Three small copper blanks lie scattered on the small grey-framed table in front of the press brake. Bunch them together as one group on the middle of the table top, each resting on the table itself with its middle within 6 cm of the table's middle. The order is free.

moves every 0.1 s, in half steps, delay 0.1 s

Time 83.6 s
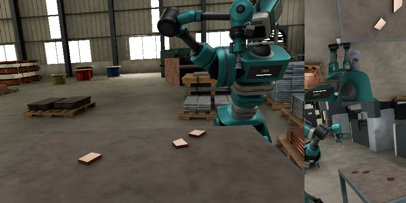C512 R571516440493599490401491485040e522469494

hold
R492506498498504500500
R478514497496510499500
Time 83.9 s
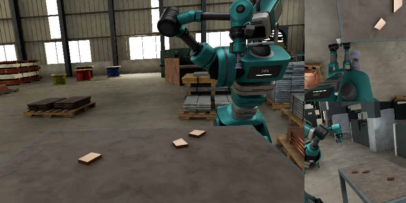C512 R571516440493599489401491486040e522469494

R463526493494518499500
R453536490492524498500
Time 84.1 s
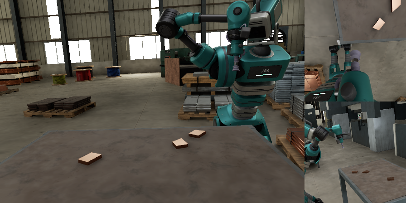C512 R568518440493599488401491491040e520471495

R445544490490528498500
R438552491490532498500
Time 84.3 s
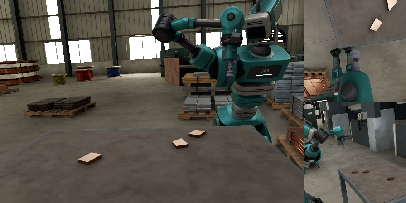C512 R563522438492599486400492501040e516474497

R438558491488532497500
R440560491488532497500
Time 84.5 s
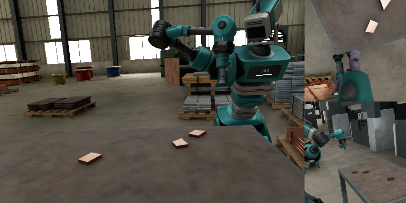C512 R555529437492598483401494514040e512481499

R442562494488534497500
R444564494488534497500
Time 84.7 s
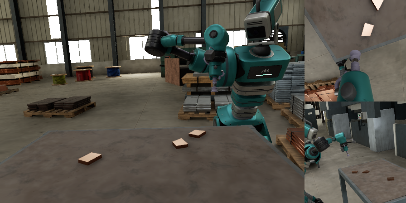C512 R549535437491598480404496526040e507489501

R452562494490532498500
R460558496490528498500
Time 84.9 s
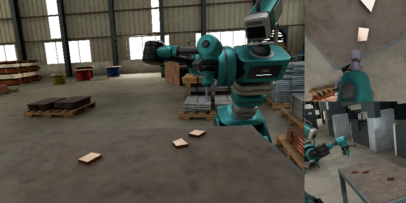C512 R543543436490597477408499539040e503499503

R467548498492522498500
R477536501494516499500
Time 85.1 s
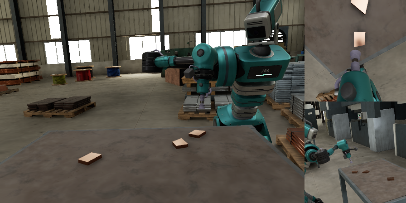C512 R539549436489596475412502548040e501510505

R487522501498510501500
hold
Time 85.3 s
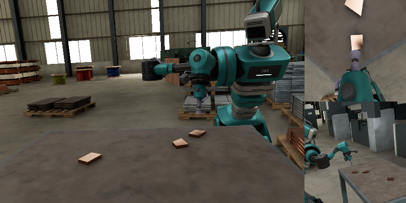C512 R537552436488596474415504552040e500518506

hold
R500502500500500500460
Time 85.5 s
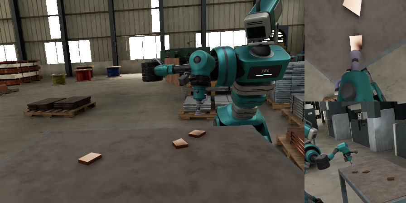C512 R536553436487596474415503553040e500519506

R499520498
R497540497
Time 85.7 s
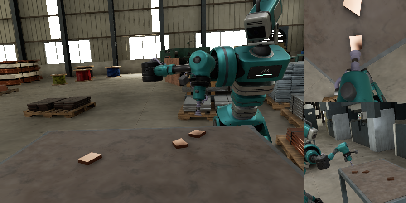C512 R536553435487596474415503553040e500519506

R496552493
R493554488
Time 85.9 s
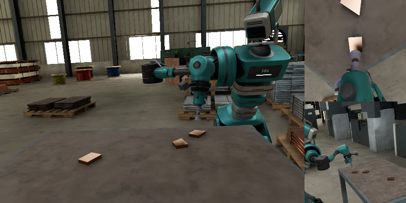C512 R536559435487596474415503553000e500521506

R493546486
R495534488
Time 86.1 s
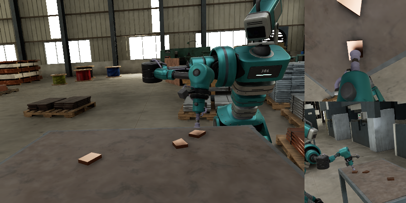C512 R535564434487596474415503553000e500520506

R496522491
R496516493
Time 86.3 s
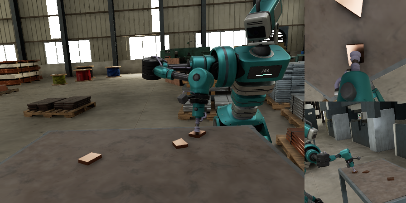C512 R535567432487596474415503553000e500515505

hold
R500506500
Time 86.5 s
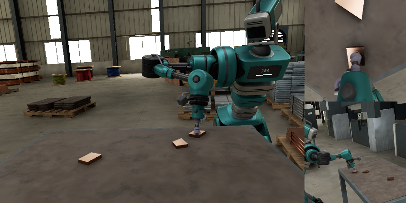C512 R534568432487596474415503553000e500513504

R500496500
R499482498
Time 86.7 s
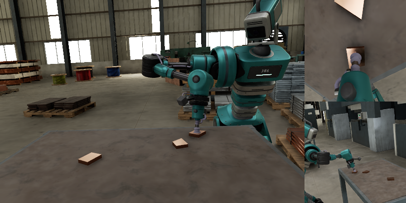C512 R534568432487596475415503553000e501513503

R495462497
R493452496
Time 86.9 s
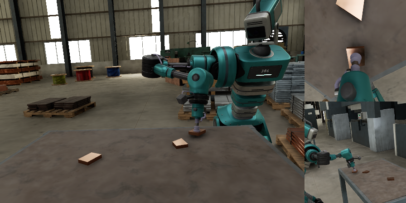C512 R534566431487596474415503553000e500513504

R487456493
R486466490
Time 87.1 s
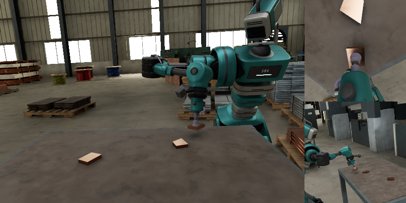C512 R533561431487596474415503553000e500514505

R491480496
hold
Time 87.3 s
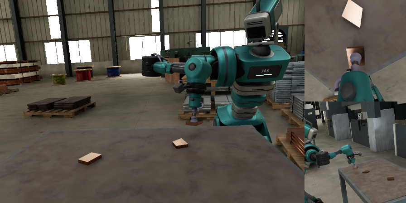C512 R531557430487596474415503553000e500513505

hold
hold
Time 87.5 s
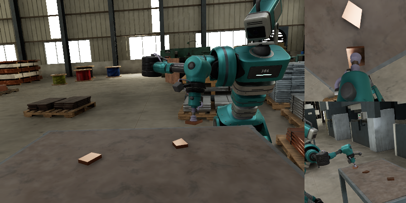C512 R531557430487596474415503553000e500513505

R482496489498502501500
R464490479498506501500
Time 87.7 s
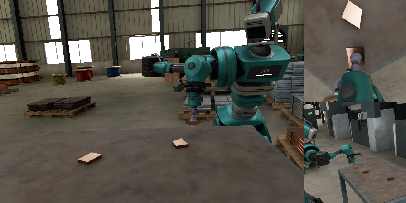C512 R531557430487596474415503553000e500513505

R448488470500508500500e501482496
R435486463500508500500e505470489
